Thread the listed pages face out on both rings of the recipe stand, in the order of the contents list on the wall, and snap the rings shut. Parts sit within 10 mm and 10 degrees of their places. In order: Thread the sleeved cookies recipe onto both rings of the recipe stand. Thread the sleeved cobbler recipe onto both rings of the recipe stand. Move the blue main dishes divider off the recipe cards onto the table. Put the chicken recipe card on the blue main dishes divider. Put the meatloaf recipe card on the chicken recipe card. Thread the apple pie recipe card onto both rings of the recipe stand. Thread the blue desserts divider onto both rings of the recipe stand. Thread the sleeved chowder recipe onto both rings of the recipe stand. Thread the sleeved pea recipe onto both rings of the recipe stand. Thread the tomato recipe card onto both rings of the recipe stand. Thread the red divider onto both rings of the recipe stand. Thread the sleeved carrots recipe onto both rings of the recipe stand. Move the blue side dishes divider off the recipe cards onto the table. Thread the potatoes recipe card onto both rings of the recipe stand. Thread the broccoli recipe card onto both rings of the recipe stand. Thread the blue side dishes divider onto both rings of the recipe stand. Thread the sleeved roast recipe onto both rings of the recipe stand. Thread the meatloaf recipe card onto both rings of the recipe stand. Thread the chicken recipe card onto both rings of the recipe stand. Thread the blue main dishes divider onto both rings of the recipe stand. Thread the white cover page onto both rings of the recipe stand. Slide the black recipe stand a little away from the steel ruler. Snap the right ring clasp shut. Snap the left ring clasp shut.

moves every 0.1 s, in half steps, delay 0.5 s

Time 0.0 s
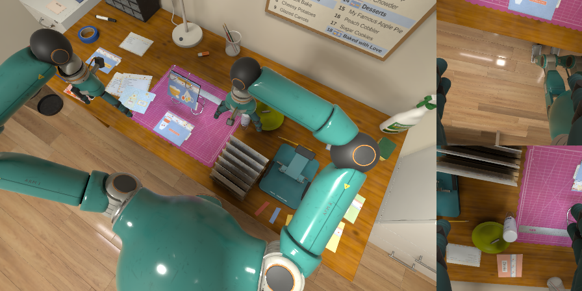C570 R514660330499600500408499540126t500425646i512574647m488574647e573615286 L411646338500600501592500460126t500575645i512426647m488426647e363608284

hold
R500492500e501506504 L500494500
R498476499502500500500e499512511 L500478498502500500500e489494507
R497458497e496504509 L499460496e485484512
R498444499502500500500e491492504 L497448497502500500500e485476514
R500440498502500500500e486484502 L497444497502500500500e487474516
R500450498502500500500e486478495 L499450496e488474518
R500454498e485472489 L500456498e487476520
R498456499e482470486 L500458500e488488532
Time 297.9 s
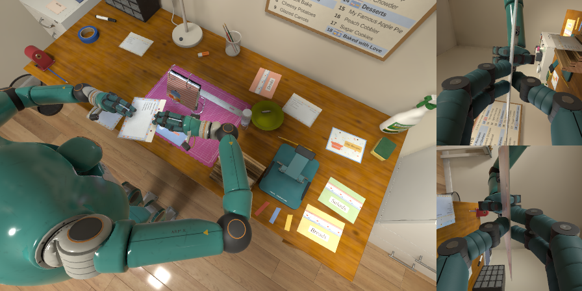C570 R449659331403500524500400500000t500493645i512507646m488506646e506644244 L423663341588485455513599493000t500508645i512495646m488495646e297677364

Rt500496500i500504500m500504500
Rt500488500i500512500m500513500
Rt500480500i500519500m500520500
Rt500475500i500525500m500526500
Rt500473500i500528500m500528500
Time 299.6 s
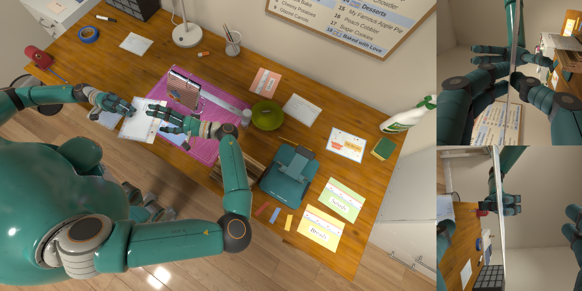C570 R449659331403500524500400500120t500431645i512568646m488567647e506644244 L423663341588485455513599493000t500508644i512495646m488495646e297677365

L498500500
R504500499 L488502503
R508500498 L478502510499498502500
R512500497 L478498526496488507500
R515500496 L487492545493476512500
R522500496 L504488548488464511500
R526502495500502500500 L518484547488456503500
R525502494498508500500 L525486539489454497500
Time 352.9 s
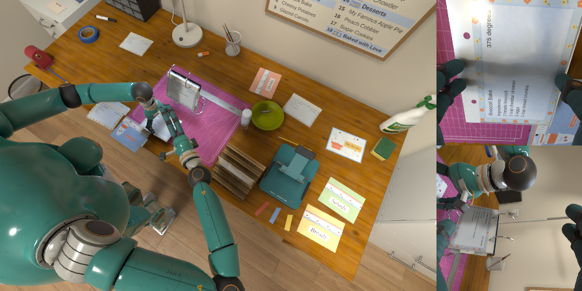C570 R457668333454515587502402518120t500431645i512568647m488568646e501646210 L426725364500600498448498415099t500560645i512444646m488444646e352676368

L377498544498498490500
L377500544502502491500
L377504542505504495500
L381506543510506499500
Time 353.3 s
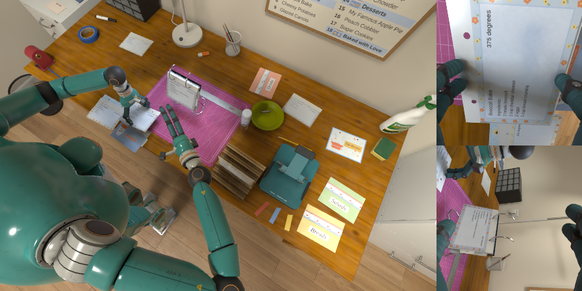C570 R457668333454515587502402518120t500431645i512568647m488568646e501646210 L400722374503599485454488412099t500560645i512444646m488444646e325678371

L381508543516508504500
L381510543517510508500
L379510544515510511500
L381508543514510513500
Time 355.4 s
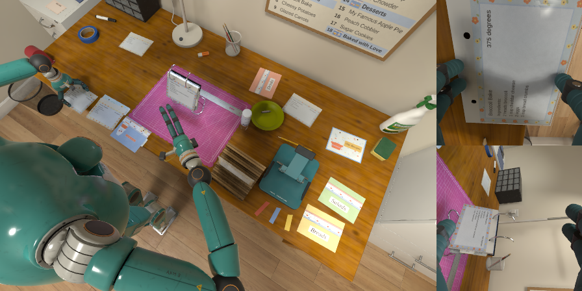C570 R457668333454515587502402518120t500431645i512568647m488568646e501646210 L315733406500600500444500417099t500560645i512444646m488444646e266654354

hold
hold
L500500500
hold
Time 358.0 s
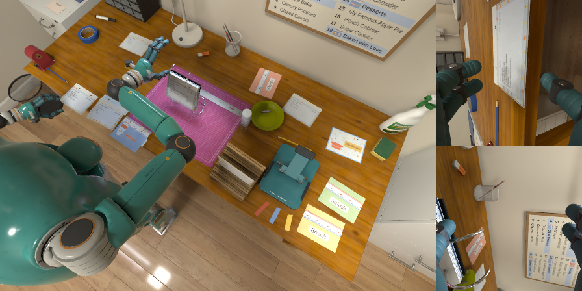C570 R448667403554528580514404524120t500431645i512568647m488568646e469656303 L297729390566542562473591467063t500543646i512463647m488463647e263681283

R513486437e538502472 L534506528t500495500i500505500m500505500
R553492433e562500451 L531500523t500495500i500505500m500505500
R581500446e570500436 L521500517t500495500i500505500m500505500
R581508487e548498453 L511500510t500495500i500505500m500505500
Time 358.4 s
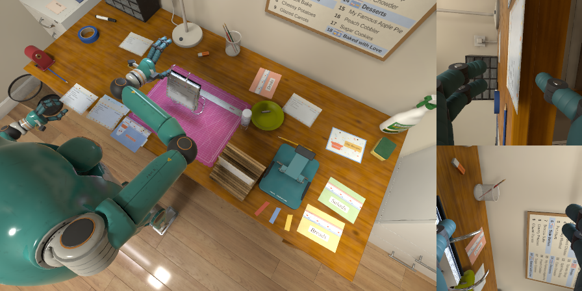C570 R449667402553528580514404525120t500431645i512568647m488568646e470656302 L297735390575509566494600493051t500537646i512469647m488469647e279697290

R564514525e522496480 L503500505t500495500i500505500m500505500
R543516530e509498494 Lt500495500i500505500m500505500
R533510514e508498492 Lt500495500i500505500m500505500
R521502501 Lt500495500i500505500m500505500
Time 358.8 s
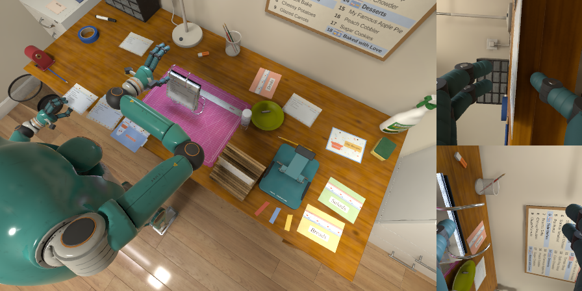C570 R452664390553528580514404524120t500431645i512568647m488568646e477657296 L304737396576500565500600500040t500531646i512474647m488474647e284701297

R509500496 Lt500495500i500505500m500505500
R494500493 Lt500495500i500505500m500505500
R480494485 Lt500495500i500505500m500505500
R467486461 Lt500495500i500505500m500505500
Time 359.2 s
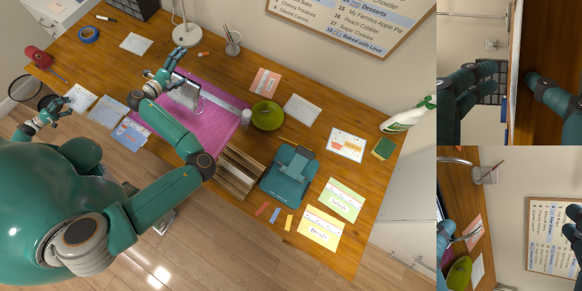C570 R466667391553528580514404525120t500431645i512568647m488568646e484657289 L305737397576500565500600500028t500525646i512480647m488480647e284701297

R461480436502496501500e514502482 Lt500495500i500505500m500505500
R470484417507478502500e544502439 Lt500495500i500505500m500505500
R482494407511462503500e567502392 Lt500495500i500505500m500505500
R495504410516452506500e573500359 Lt500495500i500504500m500504500
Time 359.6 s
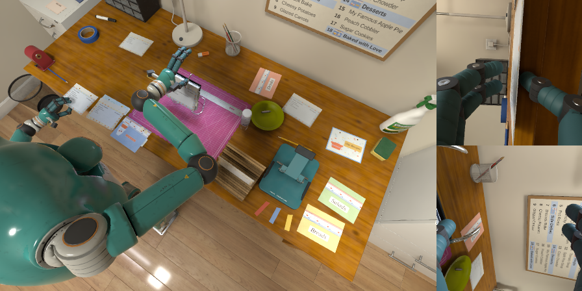C570 R468667391553528580514404524120t500431645i512568647m488568646e485657288 L305737397576500565500600500016t500519646i512486647m488486647e284701297

R502506419521448509500e564492339 Lt500495500i500503500m500503500
R504512420523448509500e549484328 Lt500499499i500501499m500501499
R501508417520446507500 Lt500494497i500506497m500506497
R499512409509442504500 Lt500488494i500510495m500510495
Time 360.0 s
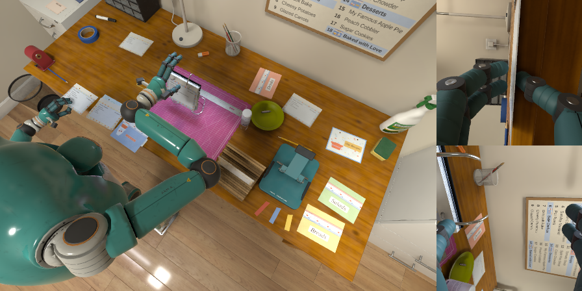C570 R461664379548527584513404523120t500431645i512568647m488568646e489657282 L305737397576500565500600500005t500514646i512492647m488492647e284701297

R499510407500442500500 Lt500484492i500512494m500512494
R498508414495444497500
R497510424493450496500
R500508442495460497500
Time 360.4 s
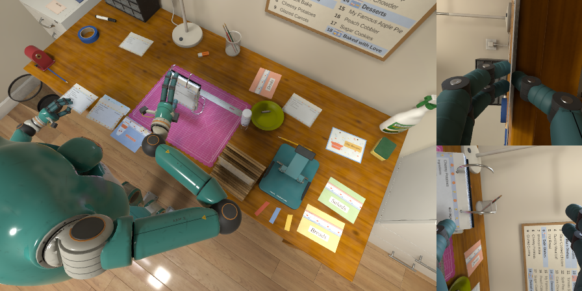C570 R460664362514515598511402513120t500431645i512568647m488568646e502656250 L305737397576500565500600500000t500510646i512494647m488494647e284701297

R501504463498472500500 Lm500511495
R502502483
R501500496500496500500
hold
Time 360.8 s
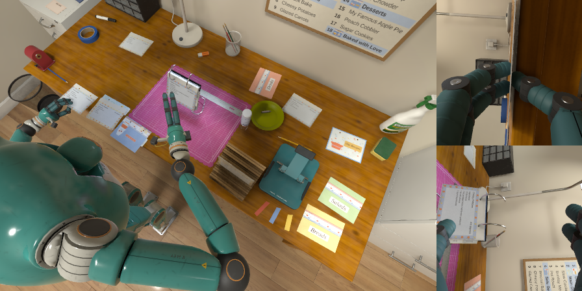C570 R458666342473513595506401515120t500431645i512568647m488568646e503646219 L305737397576500565500600500000t500509645i512496646m488496646e284701297

hold
L499484494
L498464490
L503438487498502500500e475480459
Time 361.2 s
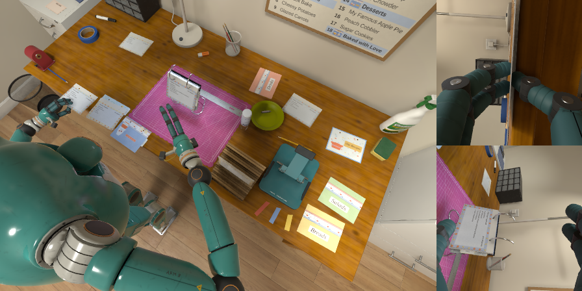C570 R457668333454515587502402519120t500431645i512568647m488568646e501646210 L305737397576500565500600500000t500509645i512496646m488496646e284701297

L518420489497502503500e469474452
L557416504491506506500e466472465
L592418522486510512500
L607420532483514515500
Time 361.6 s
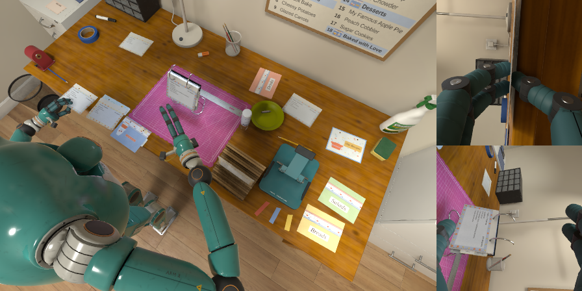C570 R457668333453516587502402519120t500431645i512568647m488568646e501646210 L305736397576500565500600500000t500509645i512496646m488496646e284701296

L606424537481518515500
L608426542481520515500
L608428549481520513500e434424635
L606430551480518511500e453418648
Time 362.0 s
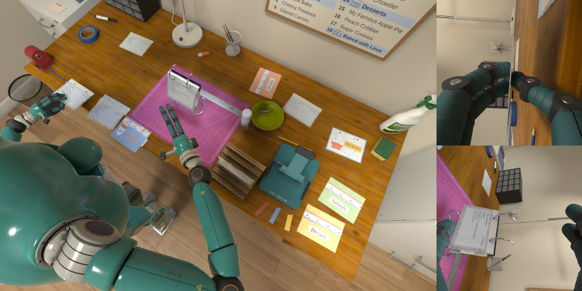C570 R457668333453516587502402519120t500431645i512568647m488568646e501646210 L310721395577505564497600496000t500509645i512496646m488496646e278696288

L605430554482516509500e480416656
L607432555483512506500e504418652
L605436554483508504500e526422642
L608434551483504504500e542426632
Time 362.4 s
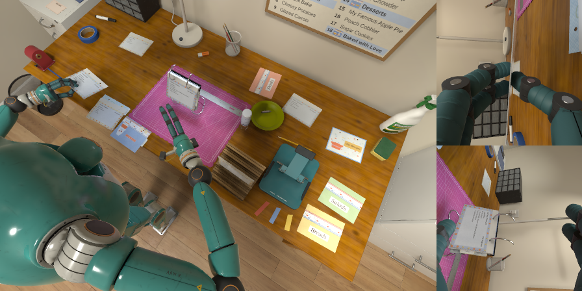C570 R457667333453516587502402518120t500431645i512568647m488568646e501646210 L334704403582522552484597484000t500509645i512496646m488496646e264686301

L609436546483500504500
L613436537483494504500
L617434528483490506500
L621436512482488509500e594486585
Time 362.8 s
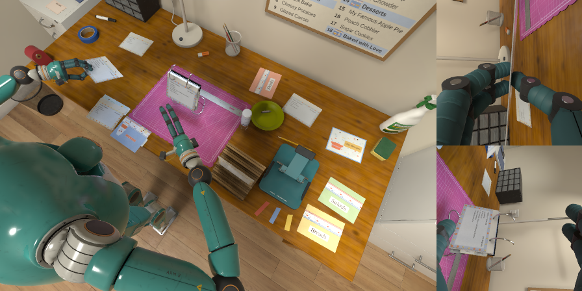C570 R457668333453516587502402519120t500431645i512568647m488568646e501646210 L357690414586534538475593474000t500509645i512496646m488496646e259668334

R500500500 L620438494481484513500e611504577
L619438473482482519500e624494573
L619436457481482523500
L617444443480482528500
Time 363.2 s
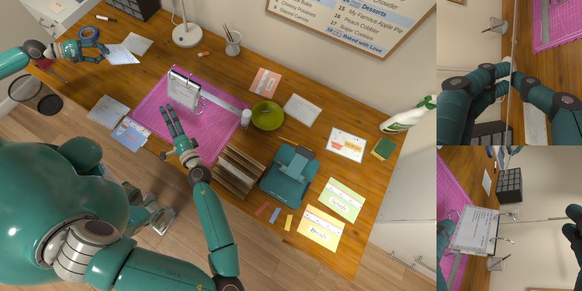C570 R457668333453516587502402519120t500431645i512568647m488568646e501646210 L381676423585541533472589463000t500509645i512496646m488496646e271654360

L615446440479484532500
L616446445477488531500
L618448453476492529500
L613468465477496524500
